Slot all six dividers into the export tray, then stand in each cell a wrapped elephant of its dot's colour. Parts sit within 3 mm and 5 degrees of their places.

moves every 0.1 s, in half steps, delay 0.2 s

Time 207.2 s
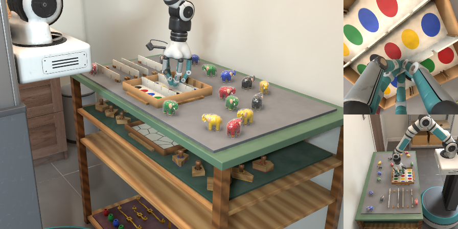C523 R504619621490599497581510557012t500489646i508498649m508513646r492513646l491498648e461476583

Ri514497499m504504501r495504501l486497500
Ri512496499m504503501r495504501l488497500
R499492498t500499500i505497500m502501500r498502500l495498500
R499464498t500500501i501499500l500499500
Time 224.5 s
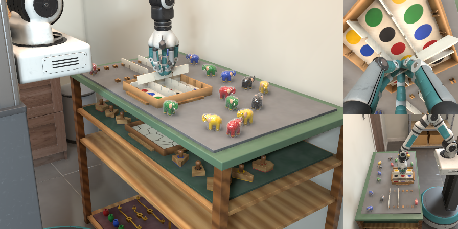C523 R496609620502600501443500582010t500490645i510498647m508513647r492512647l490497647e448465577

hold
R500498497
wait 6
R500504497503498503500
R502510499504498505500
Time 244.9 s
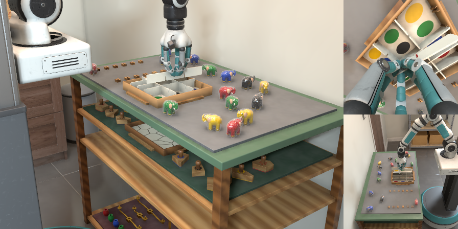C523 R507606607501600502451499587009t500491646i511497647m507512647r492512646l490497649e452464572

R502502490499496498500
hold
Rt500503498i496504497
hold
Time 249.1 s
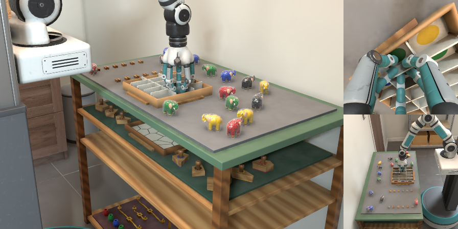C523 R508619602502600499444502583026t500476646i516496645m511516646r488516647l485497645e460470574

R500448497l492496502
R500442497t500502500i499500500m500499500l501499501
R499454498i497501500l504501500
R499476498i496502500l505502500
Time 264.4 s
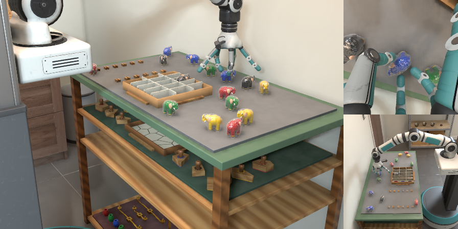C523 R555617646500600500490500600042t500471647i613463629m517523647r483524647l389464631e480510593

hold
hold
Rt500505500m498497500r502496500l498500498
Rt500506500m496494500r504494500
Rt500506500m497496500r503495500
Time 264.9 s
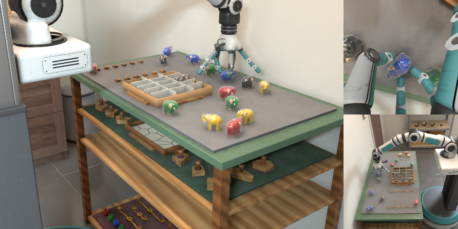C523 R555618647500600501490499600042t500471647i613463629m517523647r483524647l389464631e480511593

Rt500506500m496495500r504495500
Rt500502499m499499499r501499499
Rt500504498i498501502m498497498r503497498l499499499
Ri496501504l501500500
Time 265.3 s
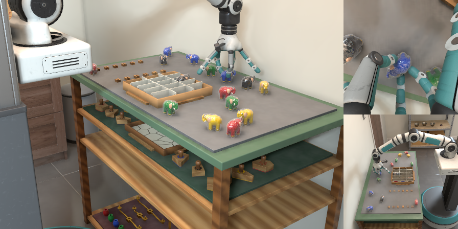C523 R555618647500600501490499600032t500476648i613463629m514519647r486520648l390465632e480511593

Ri495502504l501500501
Ri494502505r501497499l502500501
Rl504501503
R499496496t500504498i497501503l503501502
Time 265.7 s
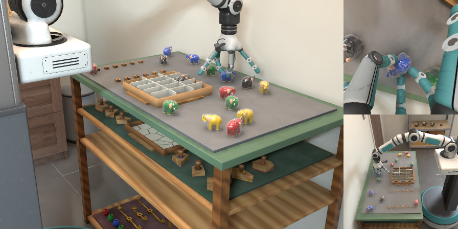C523 R555618647500600501490499600031t500477647i608465633m514519647r487519647l391464632e480511593

R499490496l504501503
R499480498
R499466498i500500499l502501502
R499454498
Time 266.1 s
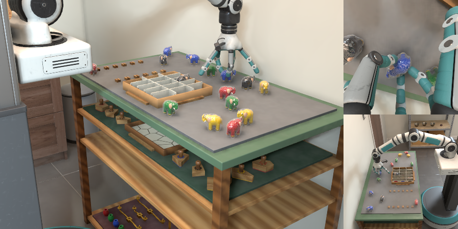C523 R555617646500600501490499600031t500477647i605466636m514519647r486519647l394465635e480510593

R500448497
R500452497i499500501
R499464498
R499476498
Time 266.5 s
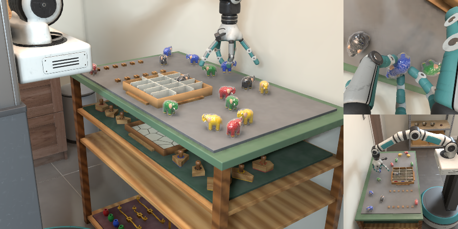C523 R555609646500600501490499600031t500477647i605466635m513519647r486519647l396466637e478505592

hold
R499496496
hold
hold
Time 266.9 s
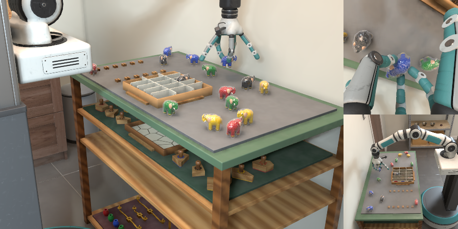C523 R555604646500600501490499600031t500477647i603466637m513519647r486519647l396466637e478503591

hold
R477498480500490500500
R452496460500478500500m500497499r501496498
R433492445500468500500
R422494435500462500500
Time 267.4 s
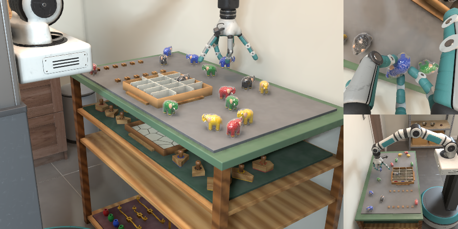C523 R552604644500600500485500599031t500477647i603466637m513519647r486519647l396466637e477500590

R418498431500460500500
R418498431498460501500
R418496431498460501500
R421500434498462501500
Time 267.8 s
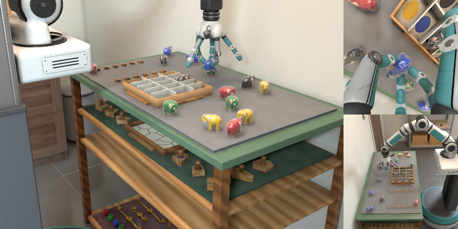C523 R535603630500600501458499591030t500476647i603466637m514518647r486519647l396466637e468482583

R437520449498470501500
R460542466500480500500
R481552482r500498499
R493546492498498501500
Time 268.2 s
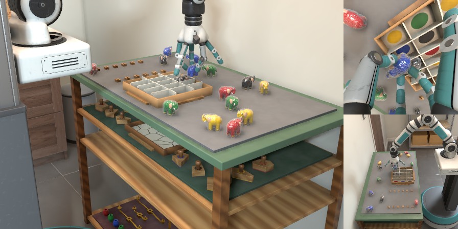C523 R520606618500600500436500577030t500476647i603466637m514518647r486519647l396466637e460472577

R499526498
hold
R499498498
hold
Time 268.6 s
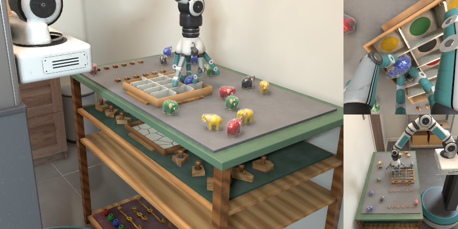C523 R518614617500600500434500575031t500476647i603466637m514518647r486519646l396466637e463475579

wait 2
Rt500502499m500499500r500499500
Rt500499500m500499500r500499500
Rm500501500r500501500
Rm501501500r499501500
Rt500499500
Ri502499499m501501500r499501500l498499499
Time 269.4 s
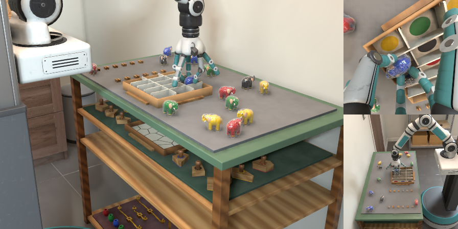C523 R518614617500600500434500575032t500475647i603466637m514519647r486519647l396466637e463475579

R500498497
Ri501500499
R500490497
R499476498
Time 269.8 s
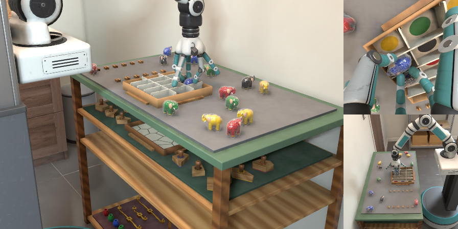C523 R518614617500600500434500575035t500474647i605465636m515520647r485520647l395466636e463475579

R499474498i501500499l499500499
R499486498t500500499i504499497l497499497
Ri506498495l495499495
R500498497i506498495l494498495
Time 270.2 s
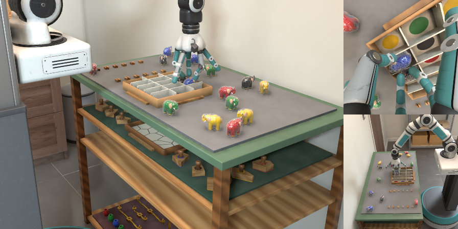C523 R518611617500600500434500575035t500474647i605466636m515520647r485521647l394465636e461473578

hold
R500506500502504499500t500501500i503499498m499499500r501499500
R500520506502510499500i500500499
R498522507500510500500i501500499l500500499
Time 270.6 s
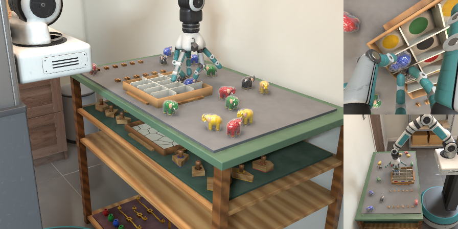C523 R518610617500600500434500575035t500474647i611464631m515520647r485521647l388464630e461473578

R500510503t500501500i500500499l501500500
R500500500i504499496l499500499
Rl498499498
Ri504499496l498499498
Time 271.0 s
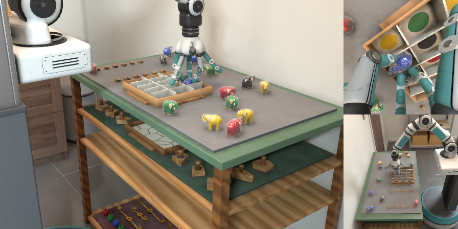C523 R518614618500600500439500579033t500475647i610464632m514519647r486520647l389464631e463475579

Rl496499496
Rt500501500i503499497m498499500r501499500l497499497
Rt500505500m497496500r503496500
Rm497496500
Rt500505500m497496500r503496500
Rt500501499i502499498m499499499r501499499
Rl498500498
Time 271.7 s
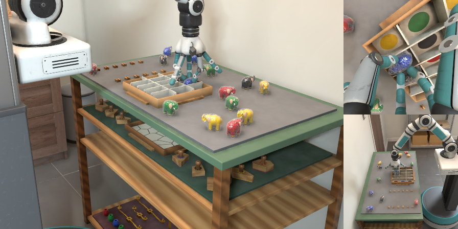C523 R518614618500600500438500579026t500479647i610465632m512517647r487517647l390464632e463475579

R500498497500502500500t500500499i501499499l499500499
R502498496500508500500
R503498495500514500500
R502498496500512500500
hold
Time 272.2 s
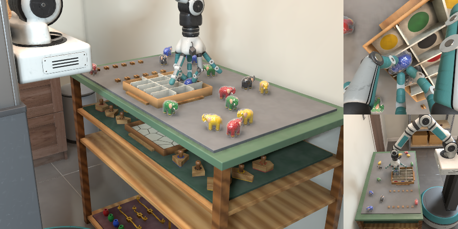C523 R519614618500600500441500580025t500479646i611464631m511516646r488517646l391465633e463475579

Rr499500500
Rr500499500
Rl497499497
Rt500499500m501501500r500501500l496499496
Rt500498500i501500499m502502500r499502500
Rt500497500i502500498m503503500r498502500
Rr498502500
Ri503499497
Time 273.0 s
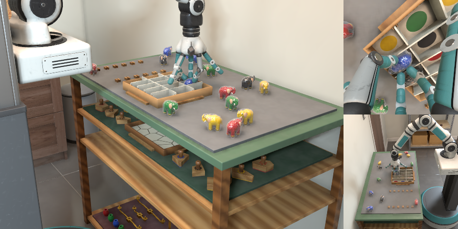C523 R519614618500600500445500583026t500478646i611464631m512517646r488517646l391465633e463475579

R500496497
R500484497
R499474498
R499480498
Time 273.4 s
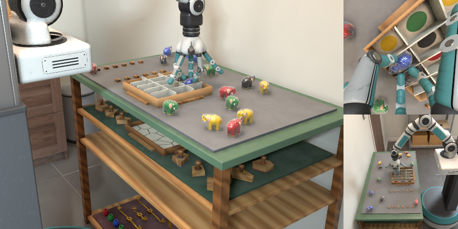C523 R519614618500600500445500583031t500476646i611464631m514519646r486519646l391465633e463475579

hold
R500498497
hold
R502496496500502500500t500498500m501502500r499502500
R521486484500520500500t500495500m503505500r497504500
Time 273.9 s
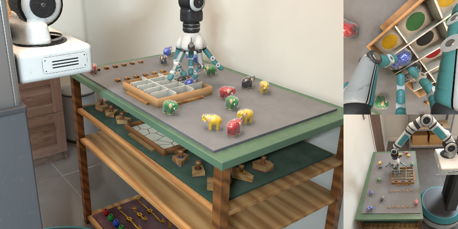C523 R519610618500600500445500583031t500476646i612464630m514519646r486519646l391465633e461473578

R543478470500544503500
R567482455500566503500
R583494446497582503500
R590498442495588504500
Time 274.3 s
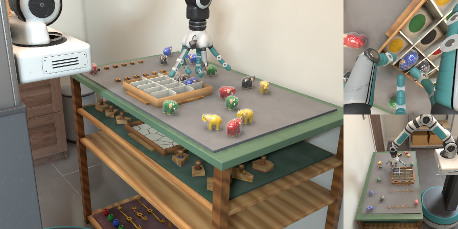C523 R526607614499600500465500594040t500472646i612464630m517523646r484523646l391465633e463474576

R586502443497586503500
R565512456496568501500
R543522470497544500500
R521518484499522498500
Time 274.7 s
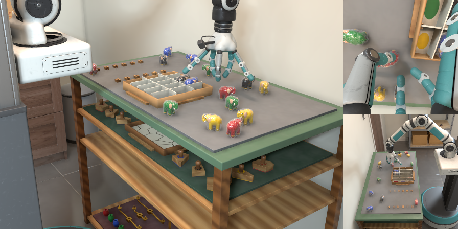C523 R543608603496600499522502598042t500471646i612464630m517524646r483523646l391465633e473480571

hold
hold
hold
hold
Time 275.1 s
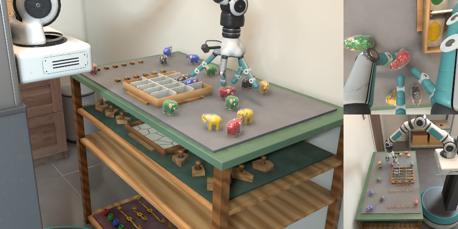C523 R549611599495600498542504591042t500471646i612464630m517524646r483523646l391465633e477485570

hold
R498498501
hold
R497498500
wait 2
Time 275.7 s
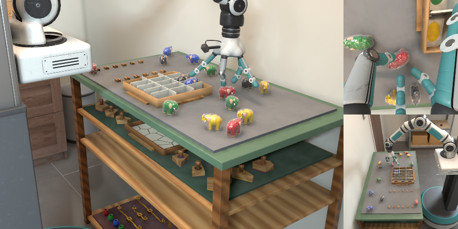C523 R548611599496600498542503591042t500471646i612464630m517524646r483523646l391465633e477485570

hold
R497516497
R497532497500502500500
R497532497
R499522498
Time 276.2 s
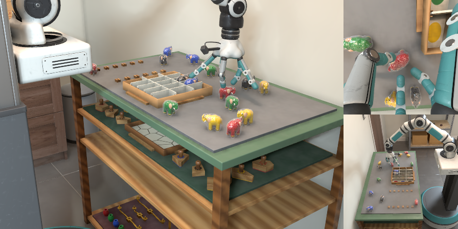C523 R548614599495600498542504591042t500471646i612464630m517524646r483523646l391465633e477485571

R499510498
hold
hold
Rt500501500i501500499m500499500r501499500
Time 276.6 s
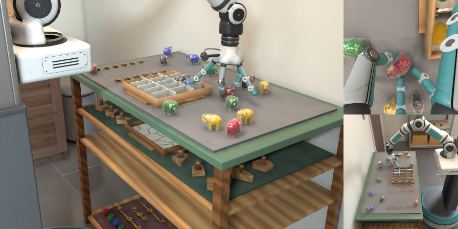C523 R548618599496600498543504590042t500471646i612464630m517524646r483523646l391465633e479488571

Rt500505500m498496500r503496500
Rt500508500m495494500r505493500
Rt500509500m494492500
Rt500504500m497497500
Rt500501499m500500499r501498499
Rt500503498i500500499m499498498r502497498l498499498
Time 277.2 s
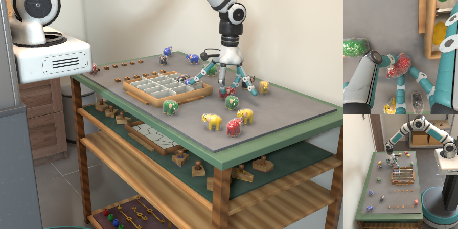C523 R548618599496600498543504590031t500477647i611464631m514519647r486519647l391465633e479488571

Ri499500501l499499499
Ri498500501m499498499l500499500
Ri499500500
Rl501500500
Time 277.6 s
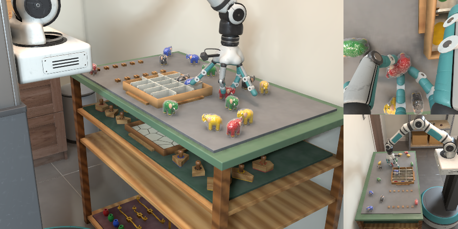C523 R548618599496600498543504590030t500477647i609465633m514519646r486519647l392465633e479488571

R499494498i496501503
R499488498
R499474498l503502503
R499460498
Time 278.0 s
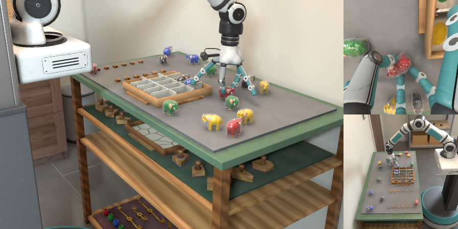C523 R548617599496600498543504590030t500477647i606465635m514519646r486519647l393465634e479488571

R499450498
R499450498
R499458498l499499499
R499468498
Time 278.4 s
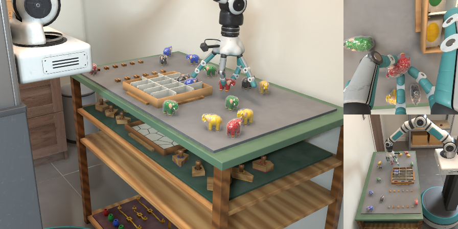C523 R548610599496600498543503590030t500477647i604466636m514519646r486519647l395466636e476484570

R499482498
hold
hold
R468498509501480502500
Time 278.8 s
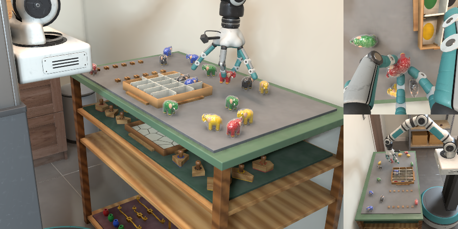C523 R548603599496600498543504590030t500477647i604466636m514519646r486519647l395466636e474481569

R432498520503458500500
R407496528503442497500
R395496531503434497500
R387496532503430497500
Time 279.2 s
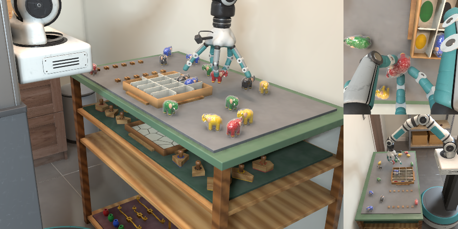C523 R539603602496600498523502597030t500477647i604466636m514519646r486519647l394465635e470477570

R387496532504430499500
R390496533503430500500
R393500533502432499500
R410518525502442499500
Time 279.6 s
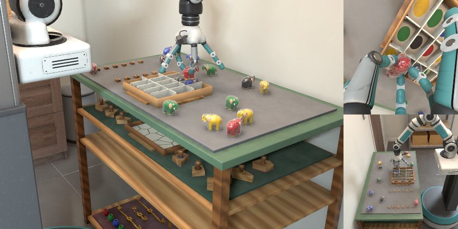C523 R514603610499600499470500595030t500477647i604466636m514519646r486519647l394465635e457467572

R434538518502458499500
R465550509501478502500
R490548501501494502500t500504498m500499500r501497499
R500530497
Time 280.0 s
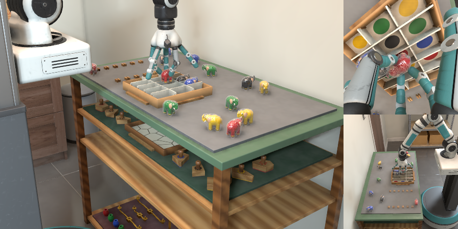C523 R497609615500600500436501577030t500477647i604466636m514519646r486519647l394465635e449464575

hold
hold
hold
hold
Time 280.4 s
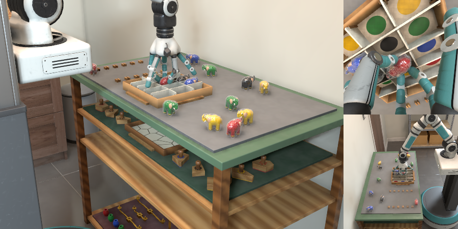C523 R497614615500600500435500576031t500477646i604466636m514519647r486519647l394465635e452467578

hold
R502498496
hold
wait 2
Rt500502499r500498499
